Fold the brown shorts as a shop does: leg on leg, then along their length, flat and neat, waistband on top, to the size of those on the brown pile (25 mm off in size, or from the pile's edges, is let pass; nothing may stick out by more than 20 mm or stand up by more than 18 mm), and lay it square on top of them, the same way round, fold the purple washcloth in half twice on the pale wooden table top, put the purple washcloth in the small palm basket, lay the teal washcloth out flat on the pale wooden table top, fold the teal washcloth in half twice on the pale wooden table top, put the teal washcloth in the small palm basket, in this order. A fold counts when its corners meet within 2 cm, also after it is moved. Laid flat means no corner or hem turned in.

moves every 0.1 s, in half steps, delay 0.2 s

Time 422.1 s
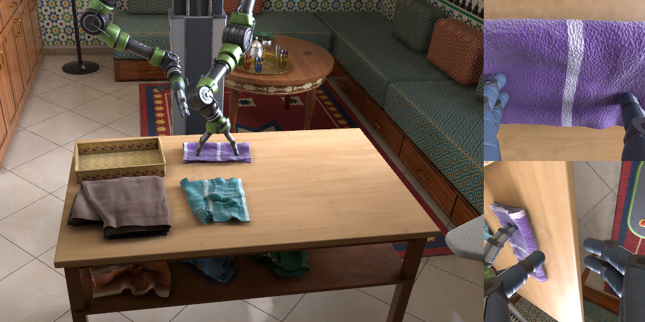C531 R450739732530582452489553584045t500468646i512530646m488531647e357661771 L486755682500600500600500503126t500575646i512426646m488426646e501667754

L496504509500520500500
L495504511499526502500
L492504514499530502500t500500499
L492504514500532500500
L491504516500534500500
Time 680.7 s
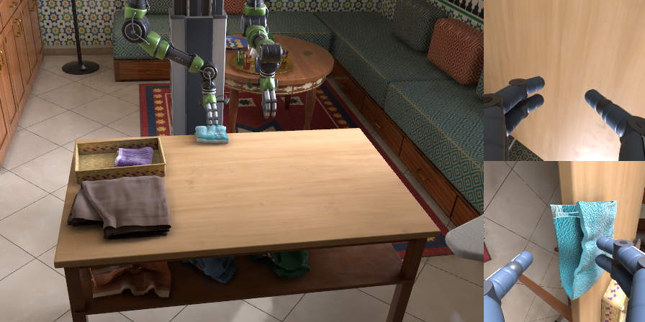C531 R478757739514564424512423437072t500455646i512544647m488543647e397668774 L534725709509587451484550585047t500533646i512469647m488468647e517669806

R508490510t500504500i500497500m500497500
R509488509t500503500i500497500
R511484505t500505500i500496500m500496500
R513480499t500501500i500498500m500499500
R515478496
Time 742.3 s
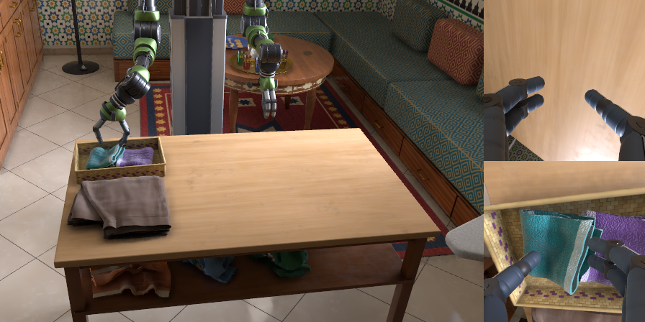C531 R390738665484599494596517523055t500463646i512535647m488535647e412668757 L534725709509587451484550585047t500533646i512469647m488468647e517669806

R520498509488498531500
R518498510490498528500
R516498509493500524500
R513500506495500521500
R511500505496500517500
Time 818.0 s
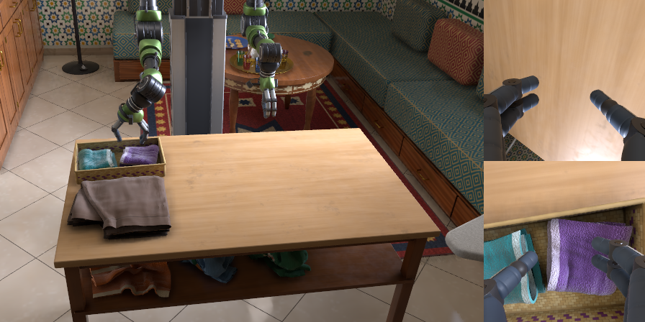C531 R406738672491598519598505518070t500456645i512543647m488543647e415665747 L534724709509586450484551585067t500543646i512459647m488459647e517669807

R499472504486506500500i500517500 L499490509496500499500t500518500i500481500m500483500
R501470506484508499500t500489499i500510499m500510499 L498488510494500498500t500511499i500488499m500488499
R501466508481508499500 L498486510494500498500
R500464510480508498500t500498500 L498484510494500498500
R500462510480508498500m500501500 L499484512493500500500t500501500
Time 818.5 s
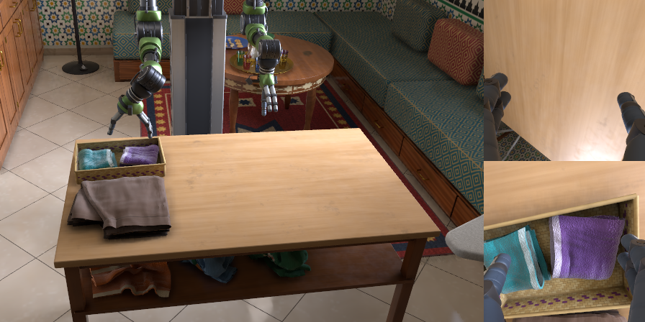C531 R406731672493599508599506513126t500426645i512573647m488572647e414667754 L533721711510584447484554583126t500574646i512427647m488428647e517668810

R502462511478508497500 L499482512491500499500
R501462513478508497500 L499482512491500499500
R501462516477510498500 L496482512492500497500
R501462516477510498500 L496482512492500497500
R503464517477510498500 L498482513491500499500
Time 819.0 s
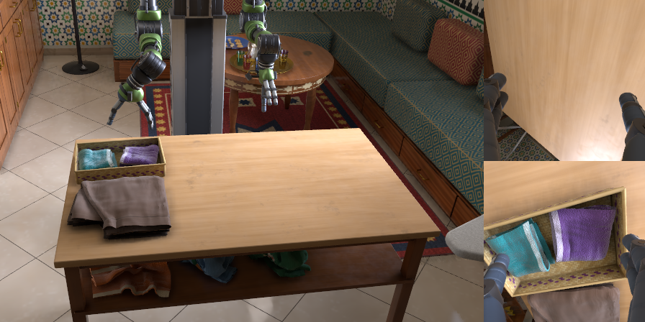C531 R406722674495600492600506505126t500425645i512574646m488574646e412669764 L533717713511581442485559580126t500575646i512426647m488426646e516667815

R503466520475510497500 L498482513493500500500
R502468521475510497500 L499482512493500500500
R504470522475510497500 L499482512493500500500
R504472522477510498500 L499482512491500499500
R504476522478508499500 L498482510492500497500
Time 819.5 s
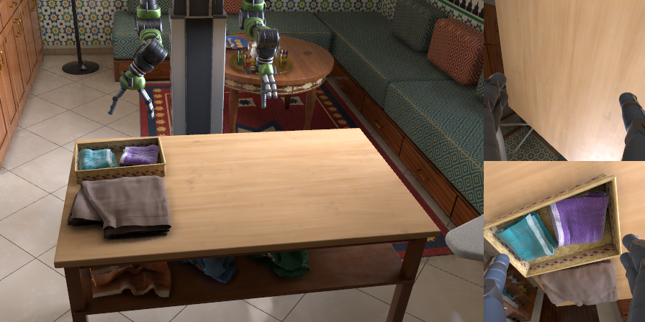C531 R407715677495597475600504497126t500425645i512574646m488574646e411669775 L533713715511578438485563576126t500575646i512426647m488426646e515666821

R504478522480508498500 L496484512494500498500
R502480521480508498500 L498484510494500498500
R503482520482508497500 L498486510493500500500
R503486520484506499500 L499488509494500498500
R505488518487506498500 L499490509496500499500
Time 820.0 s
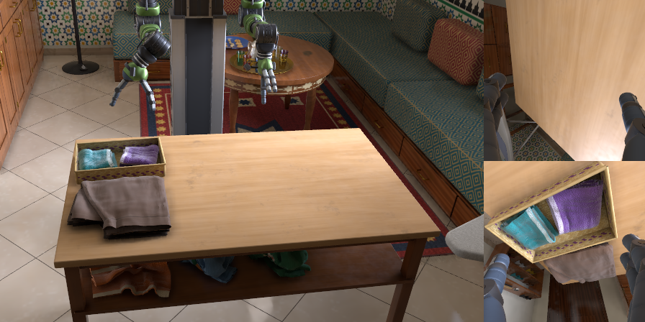C531 R408708682494590458599501489126t500425645i512574646m488574646e408668786 L532708717512574434486567573126t500575646i512426647m488426646e514664826

R503490517487504498500 L500492507496500499500
R501492513488504499500 L498492506496500499500
R502496511491504499500 L499494504
R501498508 L499496504
hold
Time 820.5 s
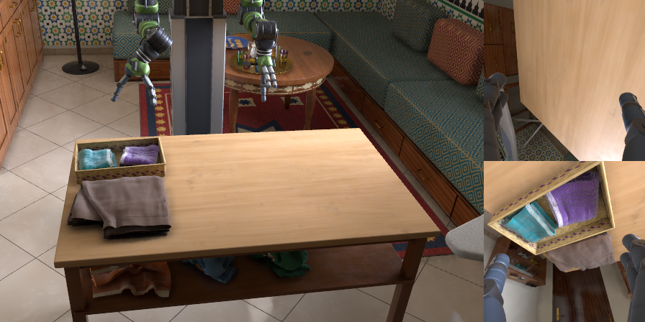C531 R408705685493586449599499485126t500425645i512574646m488574646e405667793 L532706718513571431487570570126t500575646i512426647m488426646e514663829

hold
L500502500
hold
hold
hold
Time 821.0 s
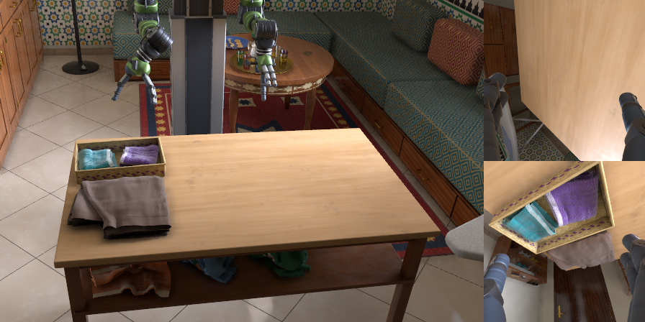C531 R409705686493585448599498484126t500425645i512574646m488574646e405667794 L532705719513571431487570570126t500575646i512426647m488426646e514662830

hold
hold
hold
hold
hold
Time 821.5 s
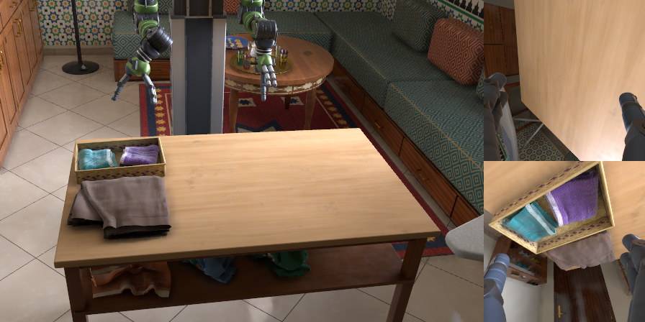C531 R409705686493585448599498484126t500425645i512574646m488574646e405667794 L532705719513571431487570570126t500575646i512426647m488426646e514662830

done
